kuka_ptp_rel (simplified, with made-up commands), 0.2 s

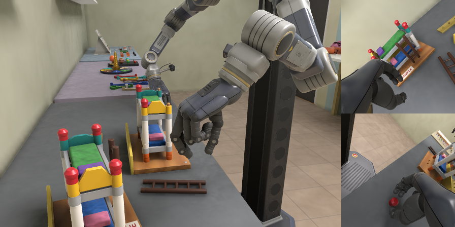R joints 87 66 -134 96 102 -43 -91, 274 -235 26, 0 0 -100, 1 100 0, 32, tips 15 23 124, 24 70 125, 6 71 126, -10 40 66, -21 39 59. L joints 65 46 -41 71 53 -78 -40, 523 461 185, 0 0 -100, -96 29 0, 25, tips 15 -27 124, 23 -67 126, 7 -67 125, -10 -40 66, -21 -39 59. Torso joints 633. Base. Camera 796 898 426, -42 -85 -32, -90 44 -1

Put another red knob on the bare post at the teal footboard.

R: PTP_REL {A1 -0.11, A2 -0.32, A3 -0.50, A4 -0.74, A5 0.62, A6 0.70, A7 -1.17}
R: GRIP(32.4)
L: PTP_REL {A1 0.00, A2 -0.09, A3 -0.03, A4 -0.07, A5 -0.03, A6 0.12, A7 -0.09}
L: GRIP(25.3)
SET_torso({t1 1.1})
